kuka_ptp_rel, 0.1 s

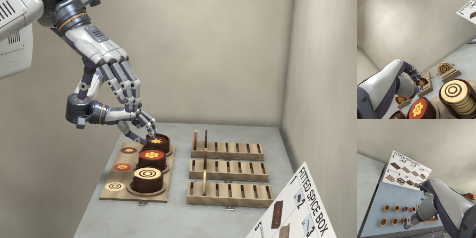R joints 74 46 -53 108 -124 95 -132, 586 -215 1217, 0 0 -100, 100 0 0, 96, tips 15 -12 123, 21 106 124, 4 106 125, -13 107 122, -28 104 102. L joints 4 53 -66 126 -55 -89 102, 405 263 937, 61 26 -75, -70 -28 -66, 15, tips 15 -32 124, 24 -62 126, 7 -61 125, -10 -40 62, -22 -39 56. Torso joints 819. Base. Camera 1105 -1005 1511, -40 85 -33, 90 44 2

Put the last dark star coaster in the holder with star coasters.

R: PTP_REL {A1 -0.05, A2 0.03, A3 -0.01, A4 0.10, A5 -0.03, A6 -0.01, A7 0.06}
L: PTP_REL {A1 0.97, A2 5.97, A3 2.67, A4 0.58, A5 8.39, A6 5.00, A7 1.75}
L: GRIP(14.9)
L: SET_ring({ring_x 0.0, ring_y 0.4, ring_z 1.2})
